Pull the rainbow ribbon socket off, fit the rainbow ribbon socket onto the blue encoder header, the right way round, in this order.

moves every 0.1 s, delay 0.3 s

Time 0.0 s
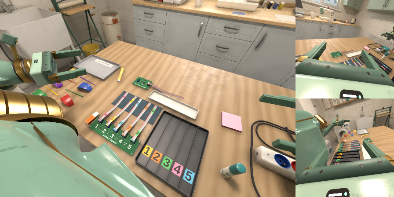C550 R567559284407507536536501593110e606587200 L446559338588508546546502411110e391584247

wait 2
L502501502500501499500
L506504505500503498500
L512508509500506497500e504513519
L517510512501509496500e506517527
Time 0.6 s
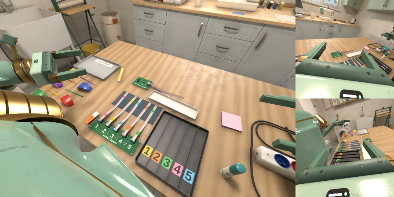C550 R567559284407507536536501593110e606587200 L446559338588508546546502411110e391584247

L523512514501511496500e508518533
L530513516502513496500e510518539
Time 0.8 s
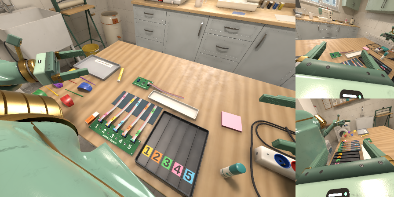C550 R567559284407507536536501593110e606587200 L447561339590506543543501410110e391585249

L537514517502515497500e513517546
L544514518503517499500e515514551
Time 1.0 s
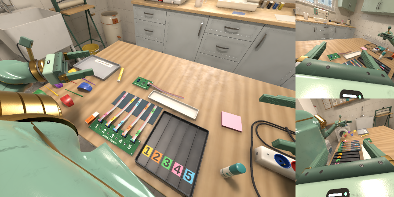C550 R567559284407507536536501593110e606587200 L453564343594502535535501406110e394591258

L549514517504518501500e518510555
R500499499 L552513515505519503500e520505558
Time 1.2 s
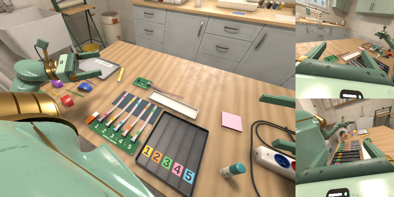C550 R567559284407507536536501593110e606587200 L459566346596499527527501404110e395593263

L553513513506520506500e520498560
L551513511507520509500e520490560
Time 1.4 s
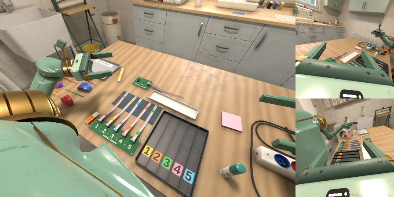C550 R567560284407507536536501593110e606587200 L471570350599497510510504401110e400597280

L545514510508519511500e520483557
L537516511509517514500e519476552
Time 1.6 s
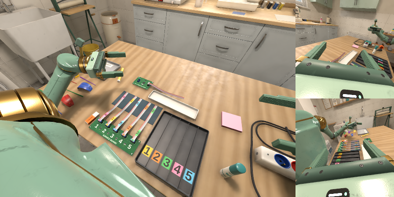C550 R567559284407507536536501593110e606587200 L483573353600500495495508400110e405597293

L527518513509515517500e517472547
L516519515508513520500e514469542
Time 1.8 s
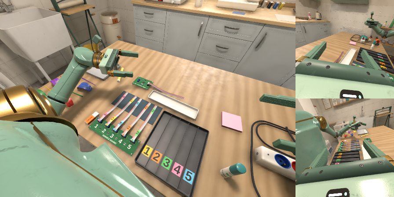C550 R567559284407507536536501593110e606587200 L491575355599506484483512402110e407595299

L505520518507510521500e511467536
L495518520507507521500e507467529
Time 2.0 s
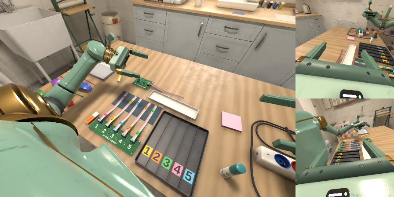C550 R567559284407507536536501593110e606587200 L498579357594517472469516406110e411591310

L485515522506505521500e505468523
L479511522504502520500e503470518
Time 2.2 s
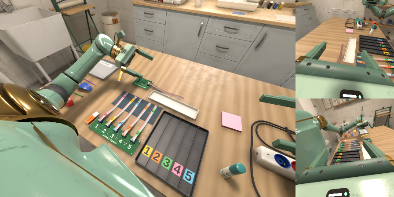C550 R567559284407507536536501593110e606587200 L501583360588532464458516411110e414584320

L475507522503500518500e500472513
L474505520503499515500e499475510
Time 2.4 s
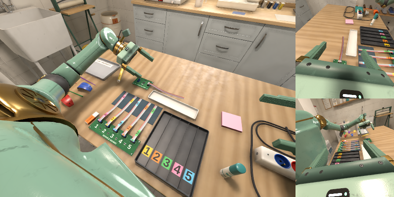C550 R567559284407507536536501593110e606587200 L499588366578550461450512414110e417574328

L475503517502499513500
L478501513502498510500
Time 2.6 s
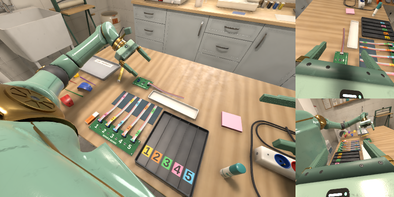C550 R567559284407507536536501593110e606587200 L495589369572558461448508415110e417571330

L483500509501498507500
L489499505500499505500
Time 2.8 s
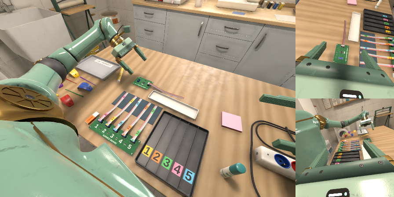C550 R567559284407507536536501593110e606587200 L490590374566566463448504415110e417566332

L495500503
hold
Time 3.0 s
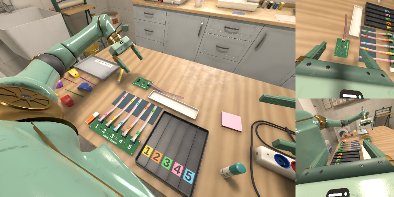C550 R567559284407507536536501593110e606587200 L485591376561570465449501414110e417562333

hold
hold
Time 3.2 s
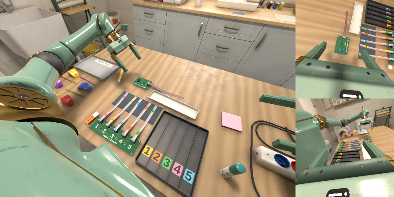C550 R567559284407507536536501593110e606587200 L484591377559572464449499414110e417561334

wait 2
L499499499
L499498499
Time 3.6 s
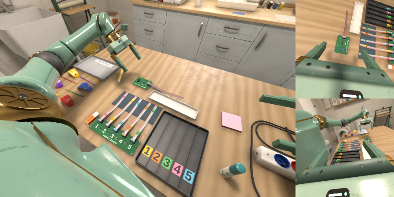C550 R567559284407507536536501593110e606587200 L484591378559572465449499414110e417561334

hold
L500499499
hold
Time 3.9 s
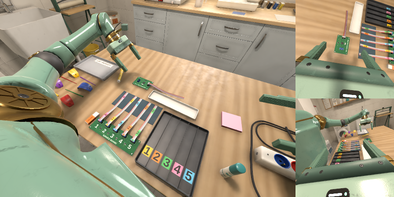C550 R567559284407507536536501593110e606587200 L483591377559572465449500414110e417561334

L500500499501500500460
L511507494501500500460
L525517487500500500460
